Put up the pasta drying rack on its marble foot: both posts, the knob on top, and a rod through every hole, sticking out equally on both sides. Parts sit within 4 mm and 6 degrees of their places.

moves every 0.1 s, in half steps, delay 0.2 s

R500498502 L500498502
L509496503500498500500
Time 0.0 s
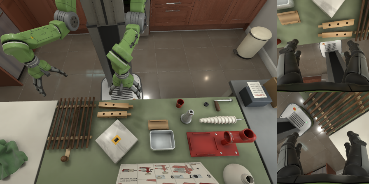C560 R381660359507600495446500416126t518426647i518574647m482574647r482426647e401618432 L480660343498600498401498514126t518574647i518426647m482426647r482574647e494614418

L521494503498494500500
L545486503498488500500
L570478506496482501500
L588476509496476501500
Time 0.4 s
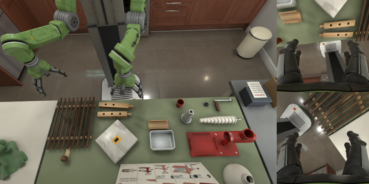C560 R381660358507600495446500416126t518426647i518574647m482574647r482426647e401618432 L487658343498600497400498507126t518574647i518426647m482426647r482574647e495614419

L599474511496474499500
L601472515498474498500
L602472517496472499500
L602474521495472497500
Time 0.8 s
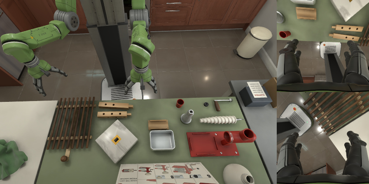C560 R381660359507600495446500416126t518426647i518574647m482574647r482426647e401618432 L505653345498600494400498491126t518574647i518426647m482426647r482574647e499612422

R500500502 L601474525497472496500
L599472526497472496500
Re500502500 L599472528497472496500e516478502
L599472530497472496500
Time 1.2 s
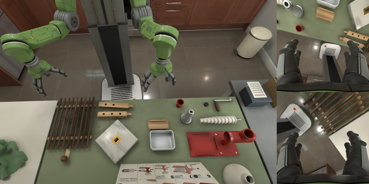C560 R381660359507600495446500416126t518426647i518574647m482574647r482426647e401618432 L530647350501600490406498467126t518574647i518426647m482426647r482574647e503610424

L600472532495472497500
L598472532495472497500
L596470532497470494500
L596466534497470494500
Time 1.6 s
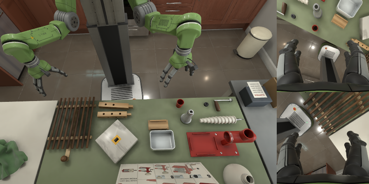C560 R381660358507600495446500416126t518426647i518574647m482574647r482426647e401618432 L552641356504599488415497448126t518574647i518426647m482426647r482574647e508607423

L594466536495468495500
L586464536495468495500
L578462533497470494500
L558468526497476494500
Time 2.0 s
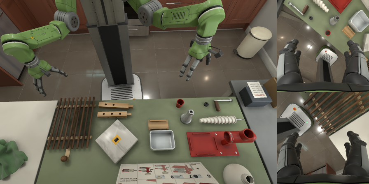C560 R381660358507600495446500416126t518426647i518574647m482574647r482426647e401618432 L572634363510599486429498429126t518574647i518426647m482426647r482574647e514604421

L535478517497484494500
L516486510499490496500
L505492505500496498500
hold
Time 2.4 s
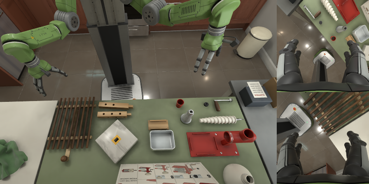C560 R381660359507600495446500416126t518426647i518574647m482574647r482426647e401618432 L579630366514598486437498422126t518574647i518426647m482426647r482574647e518602420

hold
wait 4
R498500502
R498508502e500508500 L498506502e500508500
R498520502e500520500 L498520502e500522500
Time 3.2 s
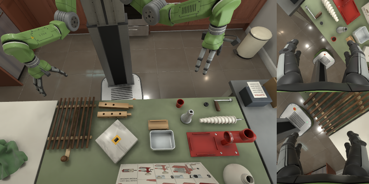C560 R381660359507600495446500416126t518426647i518574647m482574647r482426647e401618432 L579630366514598486437498422126t518574647i518426647m482426647r482574647e518602420

R498534502e500530502 L498534502e498532502
R500540502e500534502 L498540502e498536502
R500540502e500536502 L498538502e498538500
R498536502e500538500 L498534502e500536500
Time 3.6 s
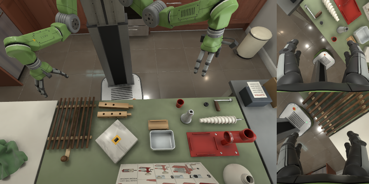C560 R381667359507600495446500416126t518426647i518574647m482574647r482426647e401624432 L579636366514598486437498422126t518574647i518426647m482426647r482574647e518608421

R498536502e500538500 L498534502e500536500
R498536502e500536500 L498534502e500536500
R500534502e500534500 L500532502e502536500
R500534502e500536500 L500534502e500536500
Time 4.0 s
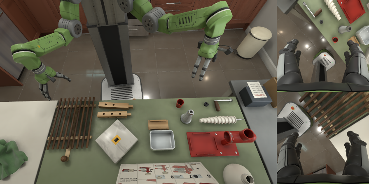C560 R381675359507600495446500416126t518426647i518574647m482574647r482426647e401632432 L579644366514598486437498422126t518574647i518426647m482426647r482574647e518616421

R498536502e500538500 L498536502e500536500
R498536502e500538500 L498536502e500538500
R498536502e500538500 L498536502e500538500
R500536502e500536500 L498534502e500536500
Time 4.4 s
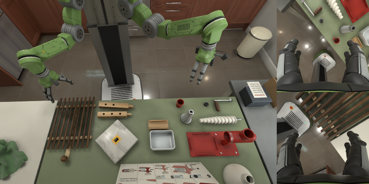C560 R381682359507600495446500416126t518426647i518574647m482574647r482426647e401640432 L579652366514598486437498422126t518574647i518426647m482426647r482574647e518624421

R500534500e500534500 L498534502e500536500
R498530502e500532500 L500530502e502532500
R498520502e498530498 L500520502e504526497
hold
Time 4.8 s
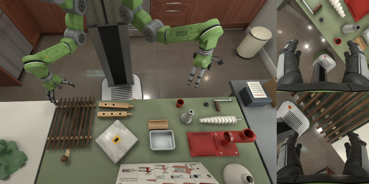C560 R381691359507600495446500416126t518426647i518574647m482574647r482426647e401648432 L579660366514598486437498422126t518574647i518426647m482426647r482574647e518632421

hold
R498500502e500500500 Le500500500
hold
hold
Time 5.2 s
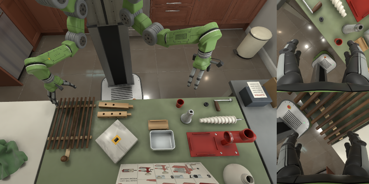C560 R381692359507600495446500416126t518426647i518574647m482574647r482426647e401650432 L579661366514598486437498422126t518574647i518426647m482426647r482574647e518633420

R509498495498494500500t500504500i500496500m500496500r500504500
R520496485498486500500t500509500i500491500m500491500r500509500
R537494474496474501500t500512500i500488500m500488500r500512500
R549492464494464499500t500510500i500489500m500489500r500511500
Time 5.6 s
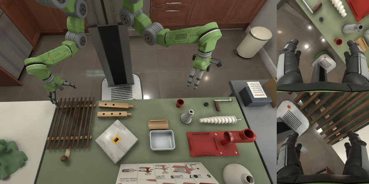C560 R382692358507600495448499414126t518428647i518571647m482571647r482429647e401650431 L579661366514598486437498422126t518574647i518426647m482426647r482574647e518633420

R555492461494458499500t500507500i500489500m500489500r500511500
R557490463494458499500t500505500i500489500m500489500r500511500
R555492465494458499500t500505500i500489500m500489500r500511500
R554490468492456499500t500506500i500489500m500489500r500511500
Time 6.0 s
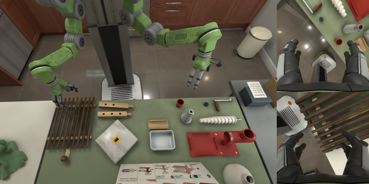C560 R393690350508599493473496404100t518441647i518557647m482557647r482443647e399650426 L579661366514598486437498422126t518574647i518426647m482426647r482574647e518633420

R550490472492456499500t500507500i500489500m500489500r500511500
R549492474492458499500t500508500i500489500m500489500r500511500
R547494477492458499500t500509500i500490500m500490500r500510500
R545494479492458499500t500509500i500495500m500495500r500505500
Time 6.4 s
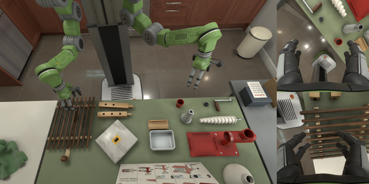C560 R405689342511599492506491401079t518448647i518544647m482544647r482456647e400649421 L579661366514598486437498422126t518574647i518426647m482426647r482574647e518633420

R544494483492458499500t500509500i500497500m500497500r500503500
R542494486492458501500t500509500
R539494488492458501500t500505499i500488498m500488498r500512498
R537494488492458499500t500501500i500499500m500499500r500501500
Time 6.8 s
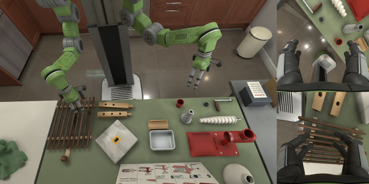C560 R415688338513599490537486408062t518460647i518537647m482537647r482463647e401649417 L579661366514598486437498422126t518574647i518426647m482426647r482574647e518633420

R535496493492458499500t500501500i500501500m500501500r500499500
R534496497492458501500
R532496497492456501500
R530496500492456501500
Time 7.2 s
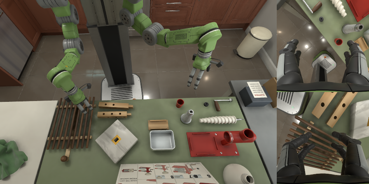C560 R424687335515598489564482425055t518463647i518534647m482534647r482466647e402648414 L579661366514598486437498422126t518574647i518426647m482426647r482574647e518633420

R529498504492458501500
R527498506492458501500
R523498507492458501500
R522498509492458499500
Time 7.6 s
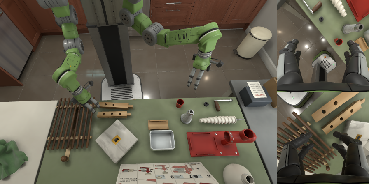C560 R431686335518598489587479455056t518464647i518536647m482536647r482464647e403648414 L579661366514598486437498422126t518574647i518426647m482426647r482574647e518633420

R522500511492458499500
R520500513490458501500
R517498516490458501500
R515498516492458501500
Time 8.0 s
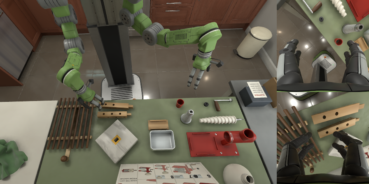C560 R436686337520597489597478486056t518464647i518536647m482536647r482464647e403648415 L579661366514598486437498422126t518574647i518426647m482426647r482574647e518633420

R515500518492458501500
R513502520490458501500
R509502521490458501500
R507500521492458501500
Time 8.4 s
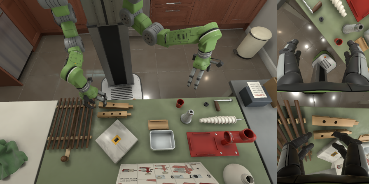C560 R440686340522597489596480519056t518464647i518536647m482536647r482464647e403647418 L579661366514598486437498422126t518574647i518426647m482426647r482574647e518633420

R507500521492458501500
R505502521492458501500
R503502522492458501500
R503502522490458500500
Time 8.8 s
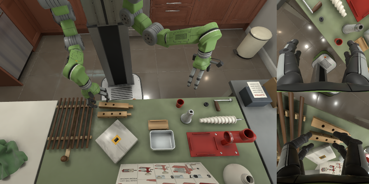C560 R442687345524596491585483550056t518464647i518536647m482536647r482464647e402647421 L579661366514598486437498422126t518574647i518426647m482426647r482574647e518633420

R501502520490458500500
R499502520492458501500
R496500517492458501500
R496502515492458499500
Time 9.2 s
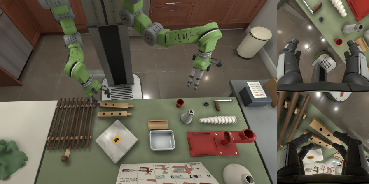C560 R442687349527596492565488575056t518464647i518536647m482536647r482464647e401647424 L579661366514598486437498422126t518574647i518426647m482426647r482574647e518633420

R497500509492458499500
R496498503492458499500
R495500497492458499500
R495502491492458499500
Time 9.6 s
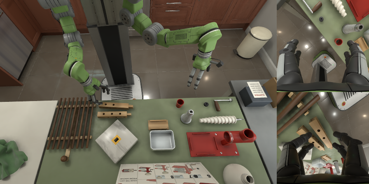C560 R442687351529596495541493591056t518464647i518536647m482536647r482464647e400646425 L579661366514598486437498422126t518574647i518426647m482426647r482574647e518633420

R496506484492464499500
R498512484492470499500
R499520490496482499500
R497520494498492498500
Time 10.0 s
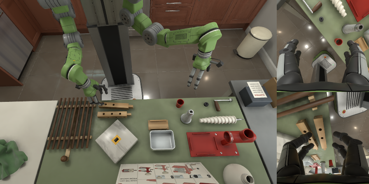C560 R442689348530595498513498599056t518464647i518536647m482536647r482464647e401645422 L579661366514598486437498422126t518574647i518426647m482426647r482574647e518633420

R498512498
R498504502
hold
hold
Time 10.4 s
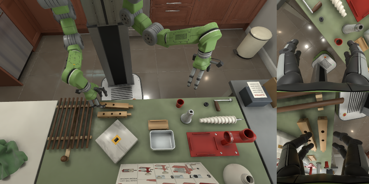C560 R442692347531595498507500600056t518464647i518536647m482536647r482464647e401646421 L579661366514598486437498422126t518574647i518426647m482426647r482574647e518633420

hold
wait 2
R496498503
hold
hold
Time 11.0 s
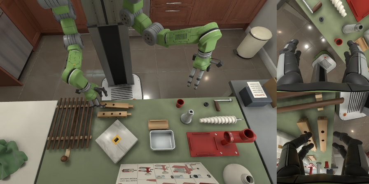C560 R441692347531595498507500600056t518464647i518536647m482536647r482464647e401646421 L579661366514598486437498422126t518574647i518426647m482426647r482574647e518633420

hold
R500506502t500505500i500495500m500495500r500505500
R500516502
R498530500t500505500i500495500m500495500r500505500
R498542502t500506500i500495500m500495500r500505500
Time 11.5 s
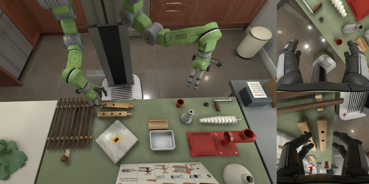C560 R441694347531595498507500600049t518467647i518533647m482533647r482467647e401647422 L579661366514598486437498422126t518574647i518426647m482426647r482574647e518633420

R498544502t500502500i500498500m500498500r500502500
R498540502t500509498i500487497m500487497r500513497
R498534500t500502500i500498500m500498500r500502500
R498528502t500507498i500492498m500492498r500508498
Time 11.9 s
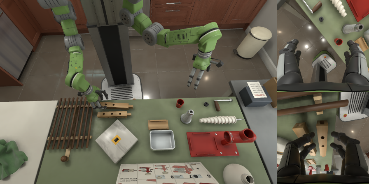C560 R441702347531595499507499600042t518472647i518529647m482529647r482471647e401649422 L579661366514598486437498422126t518574647i518426647m482426647r482574647e518633420

R498520502t500498501i500503501m500503501r500497501
R498514502
Ri500504501m500504501r500496501
hold
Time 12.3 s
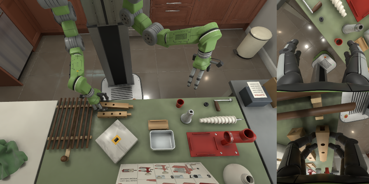C560 R441708347531595498507500600034t518475646i518525646m482525646r482475646e401651423 L579661366514598486437498422126t518574647i518426647m482426647r482574647e518633420

Ri500501500m500501500r500499500
hold
Rt500503500i500498500m500498500r500503500
Rt500506500i500495500m500495500r500505500
hold
Rt500506500i500495500m500495500r500505500
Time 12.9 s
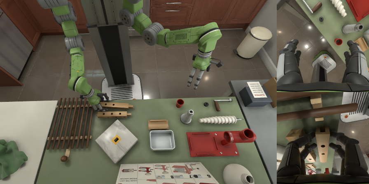C560 R441708347531595498507500600033t518476647i518525646m482525646r482475646e401651423 L579661366514598486437498422126t518574647i518426647m482426647r482574647e518633420

Rt500501499i500501500m500501500r500505500
Rt500506498i500494498m500494498r500506498
Rt500513495i500482494m500482494r500516494
Rt500520492i500470488m500471488r500526489
Rt500521491i500469487m500470487r500528488
hold
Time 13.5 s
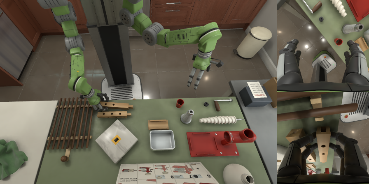C560 R441708347531595498507500600026t518480646i518522646m482522646r482479646e401651423 L579661366514598486437498422126t518574647i518426647m482426647r482574647e518633420

Ri500471487
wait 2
R498492500
R498480502
R500464502
R500450500498500502500
R503440493497498507500
